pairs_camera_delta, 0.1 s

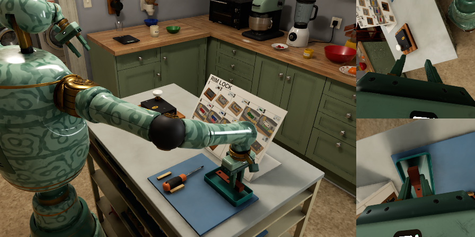R 202 224 1051, 1 85 52, -82 30 -48, 23. L -439 -310 1377, 56 75 34, -81 42 40, 50. Base. Camera 797, 0 -86 -52

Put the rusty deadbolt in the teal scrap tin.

R: position x=-3 y=+7 z=+2 rotation rx=-0.1 ry=+0.2 rz=+0.0 grip=-23 | L: position x=+0 y=+0 z=+0 | base forward=+0 left=+0 turn_left=+0.0
